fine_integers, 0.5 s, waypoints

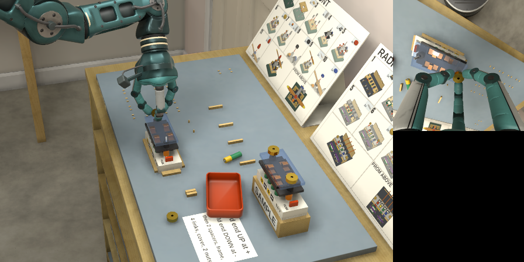R 547 -90 940, 0 1 -100, 50 87 1, 18, tips 0 -18 151, 15 9 151, -15 8 151. Base. Camera -174 -954 1737, 56 57 -61, 72 -69 2
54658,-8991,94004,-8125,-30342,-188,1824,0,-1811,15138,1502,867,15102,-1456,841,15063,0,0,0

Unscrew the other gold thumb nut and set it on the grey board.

54473,-8893,94140,8812,-30101,-191,374,0,-842,14758,411,172,14512,-592,319,14605,-15,0,-2
